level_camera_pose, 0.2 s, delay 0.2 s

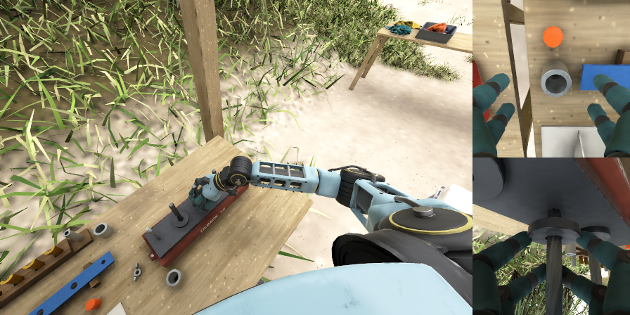R -144 558 281, -71 71 -1, 3 2 -100, 44, tips 19 -27 131, 19 33 131, -19 7 126, -19 -7 126. L -716 588 -203, 0 100 0, 69 0 72, 86, tips 19 51 131, 19 -51 131, -19 -50 131, -19 50 131. Base. Camera 676, 0 77 64, 100 0 0
R464639320429571499503502400044t500500500i500500500m500500500r500500500 L321647199500600500569500572086t500500500i500500500m500500500r500500500 B500500500

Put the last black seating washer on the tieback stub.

R464644320429571499503502400030t500515496i500477494m500498499r500501499
